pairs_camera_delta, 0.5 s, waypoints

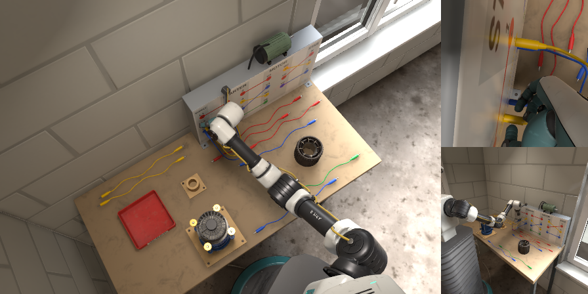R -62 -71 1403, -81 17 57, 59 15 79, 11, tips 18 28 106, 17 65 108, 6 43 74, -10 40 66, -22 39 60. Base. Camera 1418, -5 -39 -92

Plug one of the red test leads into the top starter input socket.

position x=+41 y=+16 z=-34 rotation rx=+0.4 ry=-1.8 rz=-0.7 grip=+1 thumb thumb_x=-1 thumb_y=-1 thumb_z=+1 index index_x=+0 index_y=+0 index_z=+1 middle middle_x=+0 middle_y=+1 middle_z=+0 ring ring_x=+0 ring_y=+0 ring_z=-1 little little_x=+0 little_y=+0 little_z=+0 | base forward=+0 left=+0 turn_left=+0.0
